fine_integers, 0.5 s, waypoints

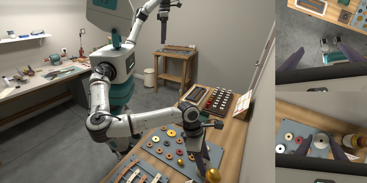R 552 -445 56, 36 -10 -93, -29 -96 -1, 64. L 337 160 439, 0 0 -100, 0 -100 0, 128. Base. Camera 389 -832 604, -22 85 -49, 97 22 -5
55162,-44461,5601,30055,-4399,5840,6372,33663,16021,43925,31397,25,10,12800,0,0,0

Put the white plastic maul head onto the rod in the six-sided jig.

55178,-44437,6301,30037,-4390,5815,4150,33669,16028,43922,31396,25,9,12800,-14,0,1
